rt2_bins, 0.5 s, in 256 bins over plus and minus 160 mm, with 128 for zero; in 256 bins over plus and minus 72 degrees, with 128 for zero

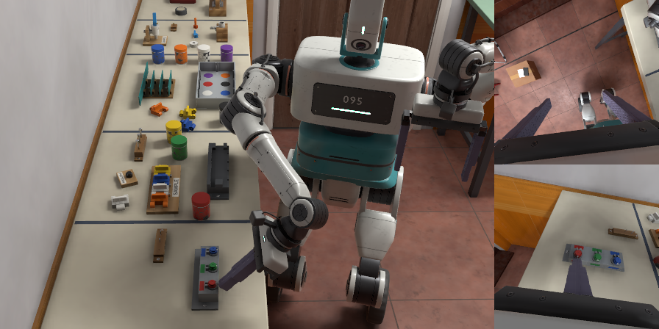R 627 -201 42, 19 -61 -77, -95 -30 0, 0. L 397 190 264, 0 0 -100, 0 -100 0, 128. Base. Camera 1429 26 1008, -77 -18 -61, -24 97 2

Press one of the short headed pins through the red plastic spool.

0 129 124 128 128 128 128 255 128 128 128 128 128 128 0 128 128 128
